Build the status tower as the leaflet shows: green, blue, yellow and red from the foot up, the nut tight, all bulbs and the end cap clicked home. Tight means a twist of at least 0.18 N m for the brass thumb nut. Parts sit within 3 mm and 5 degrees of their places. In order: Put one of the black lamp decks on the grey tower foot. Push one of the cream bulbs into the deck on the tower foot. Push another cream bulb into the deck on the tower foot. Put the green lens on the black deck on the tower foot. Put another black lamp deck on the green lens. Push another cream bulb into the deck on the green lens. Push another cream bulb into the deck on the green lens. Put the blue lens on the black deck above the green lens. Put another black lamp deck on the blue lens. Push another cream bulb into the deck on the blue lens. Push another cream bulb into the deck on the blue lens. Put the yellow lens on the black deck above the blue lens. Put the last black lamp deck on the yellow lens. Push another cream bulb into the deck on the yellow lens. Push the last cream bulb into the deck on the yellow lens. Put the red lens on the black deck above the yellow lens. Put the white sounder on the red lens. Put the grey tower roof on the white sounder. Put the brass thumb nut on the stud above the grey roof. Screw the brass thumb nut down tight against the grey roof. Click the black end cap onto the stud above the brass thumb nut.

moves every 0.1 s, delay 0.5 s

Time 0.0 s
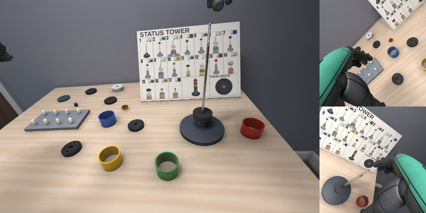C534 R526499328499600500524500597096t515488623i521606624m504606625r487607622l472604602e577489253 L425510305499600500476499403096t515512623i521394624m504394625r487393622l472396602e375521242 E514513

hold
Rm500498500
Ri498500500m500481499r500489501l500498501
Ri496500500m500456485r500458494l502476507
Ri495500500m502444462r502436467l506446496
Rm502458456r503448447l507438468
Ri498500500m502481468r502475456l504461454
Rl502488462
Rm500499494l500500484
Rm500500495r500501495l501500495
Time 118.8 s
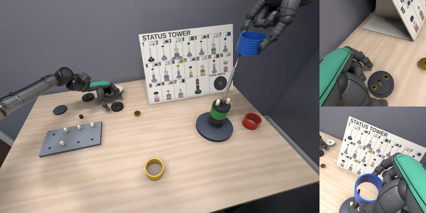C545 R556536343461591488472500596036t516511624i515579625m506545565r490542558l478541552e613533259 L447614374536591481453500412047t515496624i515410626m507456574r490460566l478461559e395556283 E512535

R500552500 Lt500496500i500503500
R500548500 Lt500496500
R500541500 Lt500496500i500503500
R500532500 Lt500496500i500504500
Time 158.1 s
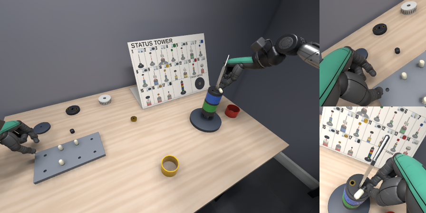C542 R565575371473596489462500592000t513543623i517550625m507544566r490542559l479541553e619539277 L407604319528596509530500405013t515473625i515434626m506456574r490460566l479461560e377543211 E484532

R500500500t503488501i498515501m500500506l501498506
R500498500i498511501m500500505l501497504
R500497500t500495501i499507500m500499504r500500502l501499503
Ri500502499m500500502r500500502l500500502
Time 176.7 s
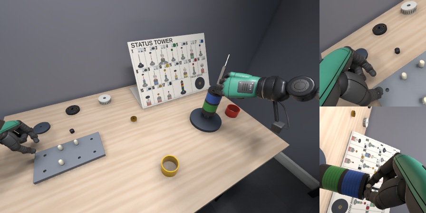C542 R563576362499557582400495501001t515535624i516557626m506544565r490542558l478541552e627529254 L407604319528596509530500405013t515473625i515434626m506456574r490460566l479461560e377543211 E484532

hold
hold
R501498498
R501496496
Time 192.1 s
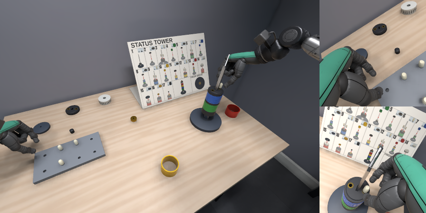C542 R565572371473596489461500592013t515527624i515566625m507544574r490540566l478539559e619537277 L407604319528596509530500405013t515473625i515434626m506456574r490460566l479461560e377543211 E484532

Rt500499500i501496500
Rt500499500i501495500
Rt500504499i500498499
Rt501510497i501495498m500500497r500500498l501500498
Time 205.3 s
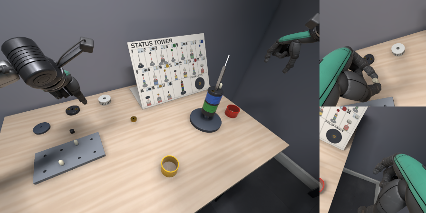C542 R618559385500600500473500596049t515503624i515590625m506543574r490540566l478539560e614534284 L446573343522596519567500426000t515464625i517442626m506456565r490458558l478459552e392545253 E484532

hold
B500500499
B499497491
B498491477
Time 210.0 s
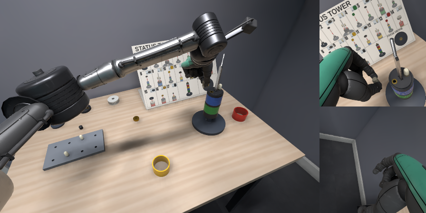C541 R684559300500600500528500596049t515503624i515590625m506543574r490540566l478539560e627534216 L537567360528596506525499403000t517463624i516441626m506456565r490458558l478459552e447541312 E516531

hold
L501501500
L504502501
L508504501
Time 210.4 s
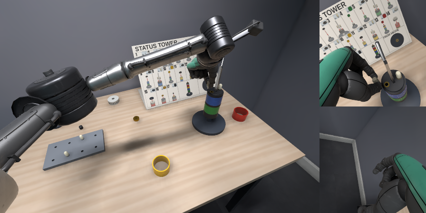C541 R684559300500600500528500596049t515503624i515590625m506543574r490540566l478539560e627534216 L540568361528596507525500403000t517463624i516441626m506456565r490458558l478459552e451542312 E516531

L510505502e509497500
L508505501
L504504501
L501505500
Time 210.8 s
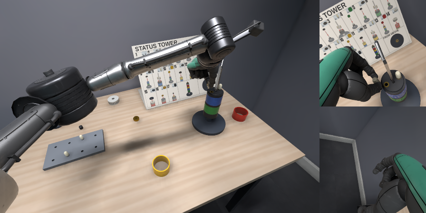C541 R684559300500600500528500596049t515503624i515590625m506543574r490540566l478539560e627534216 L541568361528596507525500403000t517464625i516442626m506456565r490458558l478459552e452542312 E516531

L500506500
L500506500
L500505500t499492497
hold
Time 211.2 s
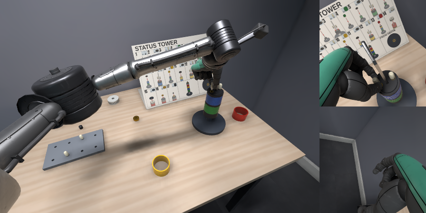C541 R684559300500600500528500596049t515503624i515590625m506543574r490540566l478539560e627534216 L544570361528596507524500403000t517464625i516442626m506456565r490458558l478459552e454541312 E516531

hold
hold
L500499500
L500497500
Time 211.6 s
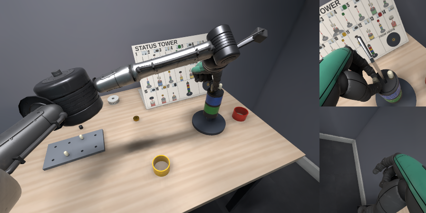C541 R684559300500600500528500596049t515503624i515590625m506543574r490540566l478539560e627534216 L544572361528596507525500403000t517464625i516442626m506456565r490458558l478459552e455542312 E516531

hold
L500499500
L500502500
L500504500
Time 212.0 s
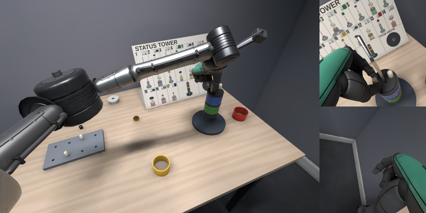C541 R684559300500600500528500596049t515503624i515590625m506543574r490540566l478539560e627534216 L544572361529596508525500403000t516464624i517442626m506456565r490458558l478459552e455542312 E516531

hold
hold
hold
hold
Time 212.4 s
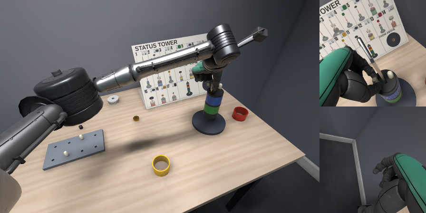C541 R684559300500600500528500596049t515503624i515590625m506543574r490540566l478539560e627534216 L544572361528596507525500403000t516464624i517442626m506456565r490458558l478459552e455542312 E516531

hold
hold
L500499499
hold
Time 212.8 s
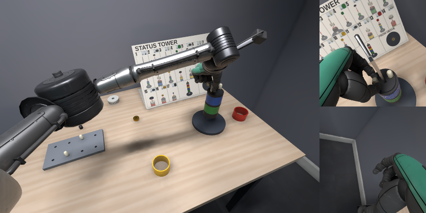C541 R684559300500600500528500596049t515503624i515590625m506543574r490540566l478539560e627534216 L544573361528596507525500403000t516464624i517442626m506456565r490458558l478459552e455542312 E516531

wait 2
L500500500t502486496i502514495
L500501500t502479492i503522491
L500502500t503476491i504525489m500500499r500499499l500500499
L500503500t503476490
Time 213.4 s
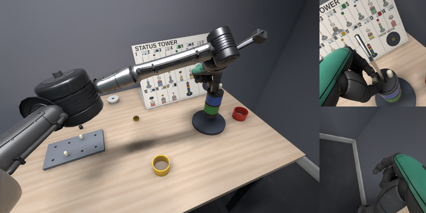C541 R684559300500600500528500596049t515503624i515590625m506543574r490540566l478539560e627534216 L544573361528596507525500403000t516464624i517442626m506456565r490458558l478459552e455542312 E516531

L500504500t506476490m500499498
L500504500t507483494i502517493r500499499
L499506499t507486495i502515494
L499507500t507483494i503517493
L500508500t506481493i503520492
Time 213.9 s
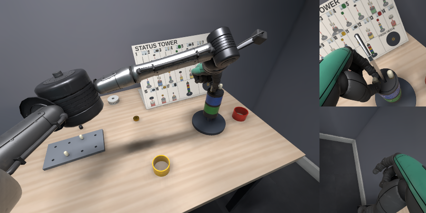C541 R684559300500600500528500596049t515503624i515590625m506543574r490540566l478539560e627534216 L544573361528596507525500403000t514463624i520443626m506456565r490458557l478459552e455543312 E516531

L500509500t504478492i503521491
Lt504476490i503523489
L500508500t503476490i501524489
L498505501t500482492i500517491
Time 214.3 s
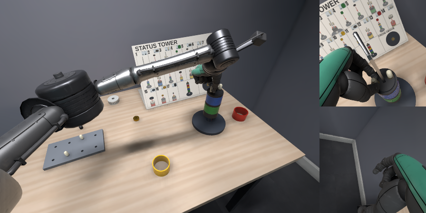C541 R684559300500600500528500596049t515503624i515590625m506543574r490540566l478539560e627534216 L545574362529595508525501403000t514463624i517443626m506455563r490457556l478459551e455543312 E516531

Lt501483492
L495504501t501489496i501511495m500500502r500501501l501500501
L495502500t501502500i500498500m500501506r500501504l501502503
L495501500t500511501i498489501m500503508r500502505l501502507
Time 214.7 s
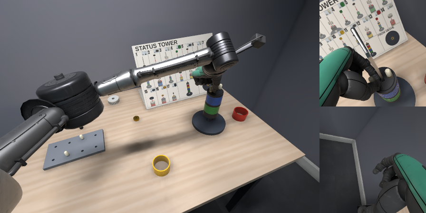C541 R684559300500600500528500596049t515503624i515590625m506543574r490540566l478539560e627534216 L545575361529595508524500403000t518457623i521450624m506455563r490457556l478459551e455544312 E516531

L496499500t500512502i498489502m500501508r500502508
L496497501t500511502i498488502m500500505
L497496500t499508502i499493501m500500502r500501504l500500502
Lt500503501i500498500m500500502
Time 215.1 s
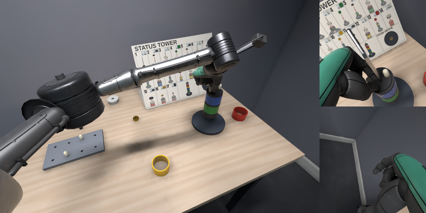C541 R684559300500600500528500596049t515503624i515590625m506543574r490540566l478539560e626534216 L545575361529595508524501403000t515457623i517449624m506455563r490457556l478459551e455544312 E516531

Lt500501500i500501500l500500501
Lt500499499
hold
Lt500499500
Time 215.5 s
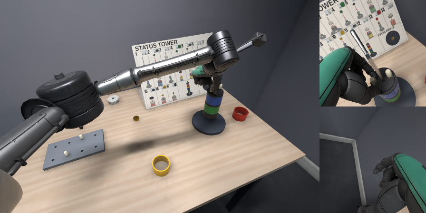C541 R684559300500600500528500596049t515503624i515590625m506543574r490540566l478539560e627534216 L545574361528596507525500403006t515468624i515438626m506457572r490460564l479461558e455543311 E516531

hold
hold
L499499500
L498498500
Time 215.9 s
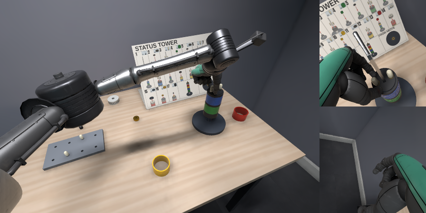C541 R684559300500600500528500596049t515503624i515590625m506543574r490540566l478539560e627534216 L544574361528596507525500403009t515470624i515436626m506457574r490460566l479461559e455543311 E516531

hold
L498499500
hold
Lt500494500i501506500
hold
Lt500494500i501507500
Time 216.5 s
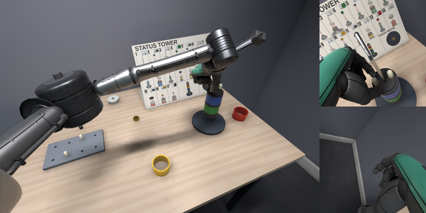C541 R684559300500600500528500596049t515503624i515590625m506543574r490540566l478539560e627534216 L544574361528596507525500403008t515470625i515437626m506457574r490460566l479461559e455543312 E516531

Li500505500
Lt500495498i500506498m500500499
Lt501492497i501509496m500500497r500500497l500500497
Ll501500497
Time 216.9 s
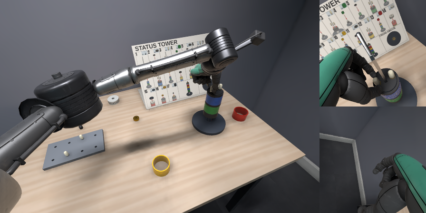C541 R684559300500600500528500596049t515503624i515590625m506543574r490540566l478539560e627534216 L544574361528596507525500403004t515467625i516439626m506457574r490460566l479461559e454543312 E516531

Lt501490497i502509497m500500497r500500497
Lt501490498m500500497r500500497l501499498
Li501509498m500500497l500500498
hold
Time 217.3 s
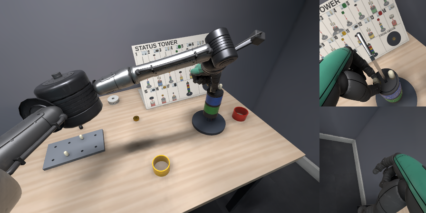C541 R684559300500600500528500596049t515503624i515590625m506543574r490540566l478539560e627534216 L544573361528596507525500403001t515465625i516442626m506457574r490460566l479461559e454543312 E516531

Li501510497m500500497r500500497l500500498
hold
hold
Lt502485495i503515495m500499498r499499499l500499499
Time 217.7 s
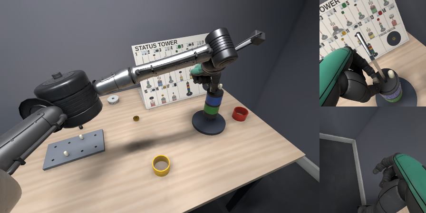C541 R684559300500600500528500596049t515503624i515590625m506543574r490540566l478539560e627534216 L544574361528596507525500403000t515465625i517443626m506456570r490460562l479460556e454543312 E516531

L500501500t503477491i504523490
L500503500t504474489i505526488m500499498l500499499
L500504500m500500498r500499499l500499499
L500505500r500499498l500499498
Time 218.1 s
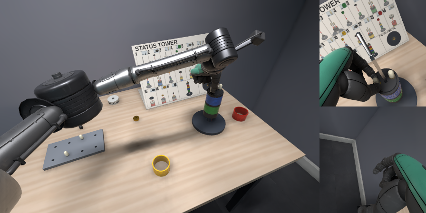C541 R684559300500600500528500596049t515503624i515590625m506543574r490540566l478539560e627534216 L544573361528596507525500403000t515465625i516443626m506456567r491460559l479460554e454543312 E516531

L499507500
L499509500
L499510500m500500499r500498499
L500511500
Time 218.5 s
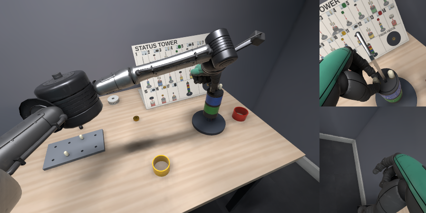C541 R684559300500600500528500596049t515503624i515590625m506543574r490540566l478539560e627534216 L544574362529596508525500403000t514463624i517443626m506455565r490459558l478459553e454543312 E516531

L500511500
hold
hold
L500508500
